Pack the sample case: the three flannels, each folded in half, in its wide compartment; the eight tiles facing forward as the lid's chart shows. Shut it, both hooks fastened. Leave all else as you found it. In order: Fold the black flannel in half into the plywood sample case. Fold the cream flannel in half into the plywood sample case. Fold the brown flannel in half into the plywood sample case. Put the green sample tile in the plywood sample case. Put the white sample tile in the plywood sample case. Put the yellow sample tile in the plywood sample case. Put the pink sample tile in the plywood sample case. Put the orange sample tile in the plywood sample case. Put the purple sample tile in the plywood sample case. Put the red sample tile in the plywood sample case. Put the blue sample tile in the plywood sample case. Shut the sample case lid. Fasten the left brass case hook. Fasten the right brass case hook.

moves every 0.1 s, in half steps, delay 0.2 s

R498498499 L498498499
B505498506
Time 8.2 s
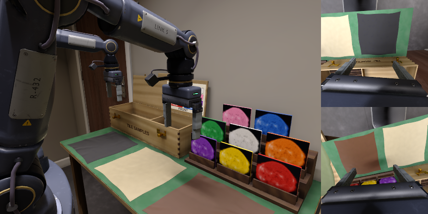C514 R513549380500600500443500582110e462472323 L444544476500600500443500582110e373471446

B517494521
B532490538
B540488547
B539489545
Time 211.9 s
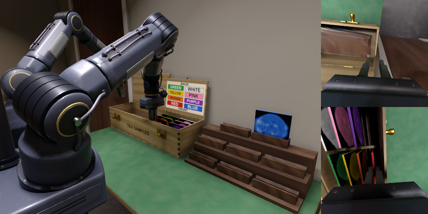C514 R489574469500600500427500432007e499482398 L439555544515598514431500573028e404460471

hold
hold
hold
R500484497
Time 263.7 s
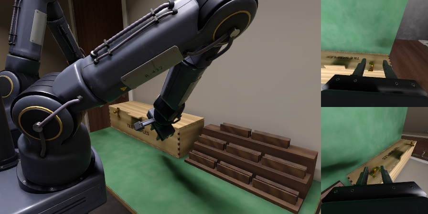C514 R493571431479566572452429552036e522479334 L419555493525594524432500573050e401438430

L478494517487500488500e481506536
L487496509492500494500e493506519
hold
L499500499
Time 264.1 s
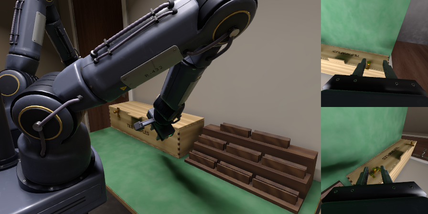C514 R493571431479566572452429552036e522479334 L414554498535593513432516572050e393439440

hold
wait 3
L500498497
hold
L500498497
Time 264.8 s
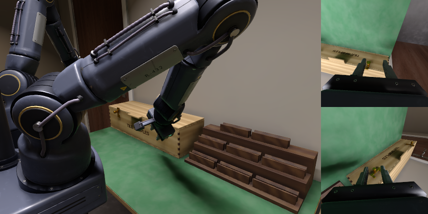C514 R493571431479566572452429552036e522479334 L414554498536593512432517572050e393439441

hold
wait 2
R502502506
R508506515
R513510523
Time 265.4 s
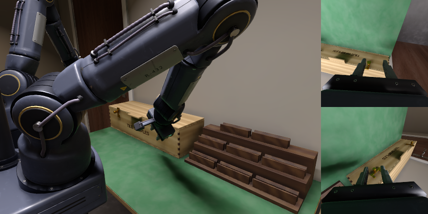C514 R493571431479566572452429552036e522479334 L414554497536593512432517572050e393439440

R514514528
R511516530
R507518529500500500497
R500518527500500500497
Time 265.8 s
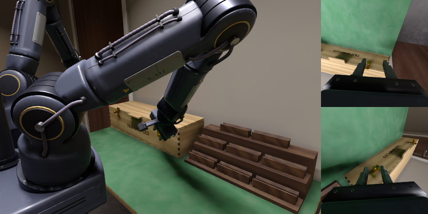C514 R495574436479566572452429552036e524482337 L414554497535593512432517572050e393439440

R499518525
R496516520
R495512512
R496506504
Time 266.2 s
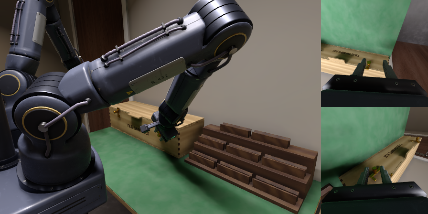C514 R496578442479566572452429552033e526485344 L414554497536593512432516572050e393439440

R499500501
hold
hold
hold
hold
